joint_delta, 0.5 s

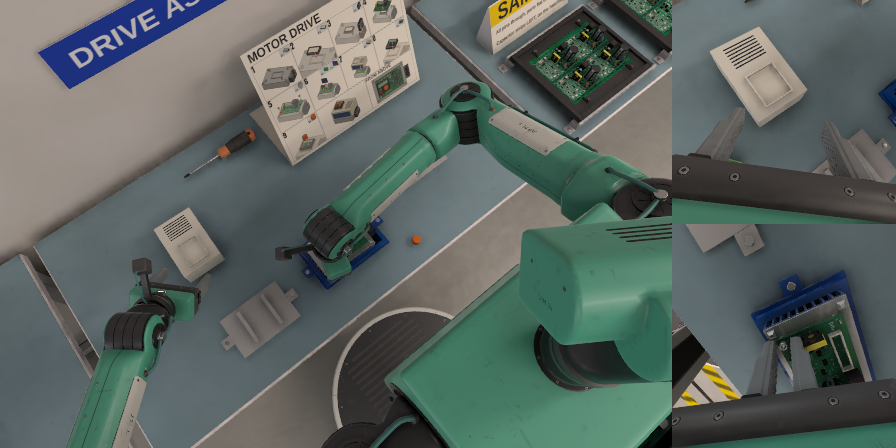R joints 62 11 -91 109 -118 93 23, 390 64 65, -1 -1 -100, 96 -27 -1, 15. L joints 63 78 -86 118 -101 33 -7, 533 324 133, 44 -46 -77, -71 -70 1, 79. Torso joints 734. Base. Camera 174 228 1064, 27 -22 -94, -62 -79 1

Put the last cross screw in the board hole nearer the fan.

R506501507509506506504499 B500500500
